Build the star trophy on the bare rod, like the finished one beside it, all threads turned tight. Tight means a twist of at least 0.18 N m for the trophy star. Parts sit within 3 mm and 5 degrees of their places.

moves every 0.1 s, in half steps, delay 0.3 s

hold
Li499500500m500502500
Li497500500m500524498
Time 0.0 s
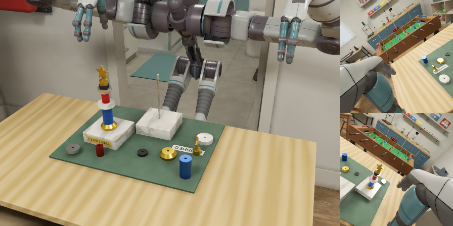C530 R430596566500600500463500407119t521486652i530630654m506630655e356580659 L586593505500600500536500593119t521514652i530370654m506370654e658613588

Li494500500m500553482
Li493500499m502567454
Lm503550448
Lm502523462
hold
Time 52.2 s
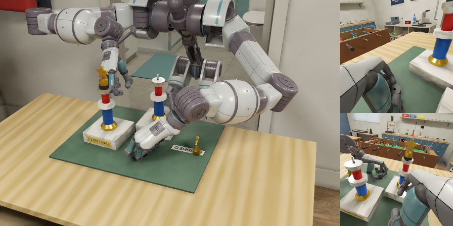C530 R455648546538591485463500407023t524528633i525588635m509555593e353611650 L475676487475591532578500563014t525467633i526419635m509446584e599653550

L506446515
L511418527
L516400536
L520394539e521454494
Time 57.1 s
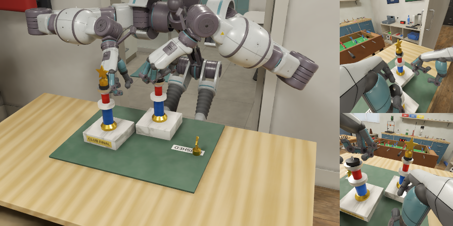C530 R455648546538591485463500407023t524528633i525588635m509555593e353611650 L488627526481591537578491562025t524474633i525411635m509445589e614632551

L574530424503480508500t500499500i500501500m500500501e564508538
L580542421503474510500
L580552425503470512500
L577558429501468512500
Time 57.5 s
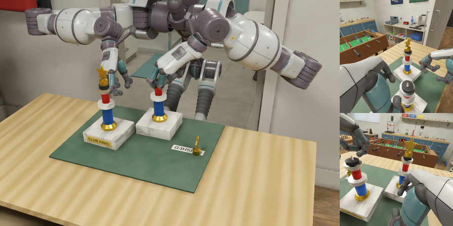C530 R454648546538591485463500407023t524528633i525588635m509555593e352611650 L498629514476590536574493567022t524472633i525413634m509446592e622633556

L577562431501468512500
L577562433501468512500
L577562433503468512500
L575560432503470512500e549504546
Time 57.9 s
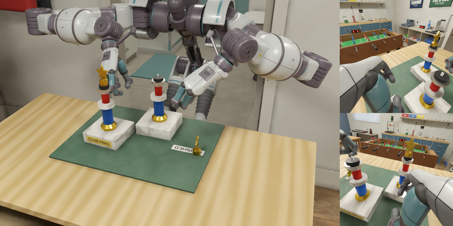C530 R455649546538591485463500407023t524528633i525588635m509555593e353611650 L511639501463587532560497580023t524472633i525412635m509446593e632636563

L568554438503474510500
L552542452501482506500
L534526470500490502500
L514512486
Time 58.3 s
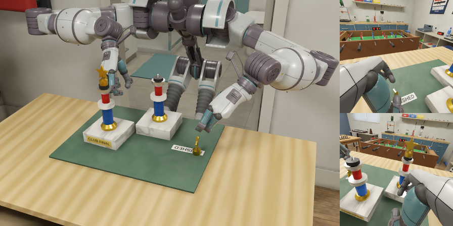C530 R455648546538591485463500407023t524528633i525588635m509555593e353611650 L526651487450583524543499590023t524472633i525412635m509446593e643639573

hold
hold
hold
L493512505
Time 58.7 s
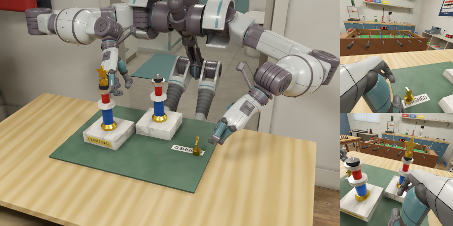C530 R455648546538591485463500407023t524528633i525588635m509555593e353611650 L532655481447582522537500593023t524472633i525412635m509446593e646639576

L483526508
L470550515
L460564517
L453572519
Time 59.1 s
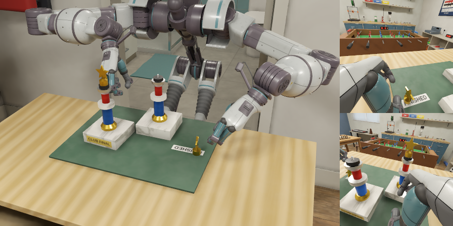C530 R455648546538591485463500407023t524528633i525588635m509555593e353611650 L531657482447582521537500593023t524472633i525412635m509446593e646639576

L456566517t500499500i500501500e490520497
L466552514t500495500i501505500
L477534509t500492500i501508500
L489518505t500489500i501510500
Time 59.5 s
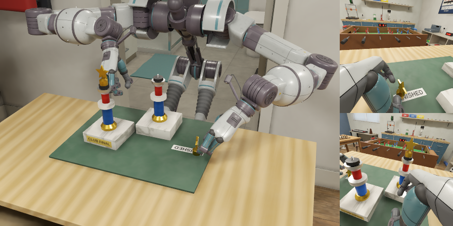C530 R455649546538591485463500407023t524528633i525588635m509555593e353611650 L523669485447582521537500593023t524472633i525412635m509446593e644644576

Lt500491500i501511500
Lt500496500i500501500
L500500500t500505499i500501499m500500499
Lt501502498i501503497m500500496
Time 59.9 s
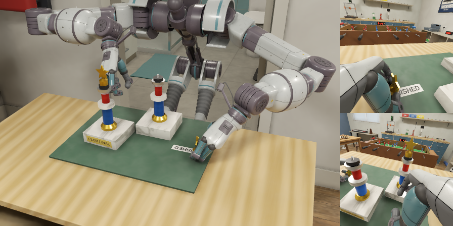C530 R455649546538591485463500407023t524528633i525588635m509555593e353611650 L519675487447582521537500593011t524464633i526420635m509446593e643646575

Lt500499498i501506497
Lm500500496
Lt500494498i501506499m500500496
Lt500494498m500500496
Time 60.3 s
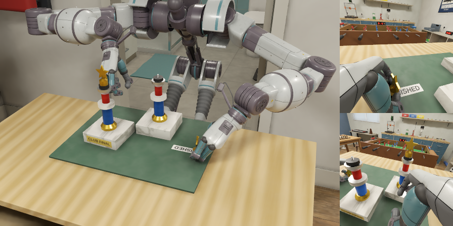C530 R455649546538591485463500407023t524528633i525588635m509555593e353611650 L519675487447582521537500593012t524467633i526422634m509446590e643646575

Li501507498m500500496
Lm500500496
L498490504m500500496
L495470509
